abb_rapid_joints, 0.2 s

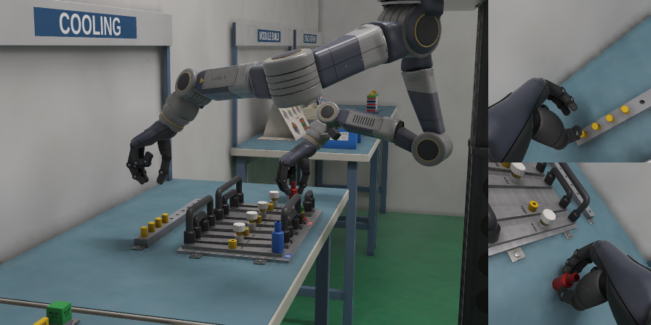R joints 0 -8 17 107 29 -73 -47, 393 -211 36, 0 0 -100, 87 50 0, 21, tips 15 29 125, 24 65 125, 6 64 126, -10 40 66, -22 39 59. L joints 45 73 -93 75 51 -52 40, 630 243 147, 0 0 -100, -100 1 0, 24, tips 15 -27 124, 24 -66 126, 7 -66 125, -9 -40 65, -22 -38 59. Torso joints 671. Base. Camera 37 1579 440, 27 -95 -18, -96 -27 0
T_ROB_R: MoveAbsJ [-0.5,-8.3,16.5,106.9,29.4,-73.0,-47.4], vmax, fine, tool0;
T_ROB_R: g_MoveTo 21.0;
T_ROB_R: Set_thumb [15.3,28.8,124.5];
T_ROB_R: Set_index [23.6,65.4,125.1];
T_ROB_R: Set_middle [6.1,64.2,125.7];
T_ROB_R: Set_ring [-9.9,40.2,65.9];
T_ROB_R: Set_little [-21.6,39.0,59.2];
T_ROB_L: MoveAbsJ [45.3,73.1,-92.7,75.1,51.2,-52.5,39.8], vmax, fine, tool0;
T_ROB_L: g_MoveTo 24.3;
T_ROB_L: Set_thumb [15.2,-26.9,124.4];
T_ROB_L: Set_index [24.0,-66.1,125.7];
T_ROB_L: Set_middle [6.5,-66.5,125.5];
T_ROB_L: Set_ring [-9.5,-39.9,65.4];
T_ROB_L: Set_little [-21.5,-38.5,59.2];
Set_torso [670.8];
Set_base [0.0,0.0,0.0];

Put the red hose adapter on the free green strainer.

T_ROB_R: MoveAbsJ [-0.4,-8.2,16.6,107.0,29.3,-73.1,-47.4], vmax, fine, tool0;
T_ROB_R: g_MoveTo 17.8;
T_ROB_R: Set_thumb [15.3,27.8,124.5];
T_ROB_R: Set_index [23.6,61.4,125.1];
T_ROB_R: Set_middle [6.0,63.2,125.7];
T_ROB_R: Set_ring [-10.0,41.0,65.8];
T_ROB_R: Set_little [-21.4,38.9,59.3];
T_ROB_L: MoveAbsJ [46.3,69.4,-95.3,69.9,50.1,-46.4,37.1], vmax, fine, tool0;
T_ROB_L: g_MoveTo 24.4;
T_ROB_L: Set_thumb [15.3,-26.7,124.4];
T_ROB_L: Set_index [24.0,-66.0,125.7];
T_ROB_L: Set_middle [5.8,-66.5,125.5];
T_ROB_L: Set_ring [-9.5,-39.9,65.2];
T_ROB_L: Set_little [-21.2,-38.4,58.7];
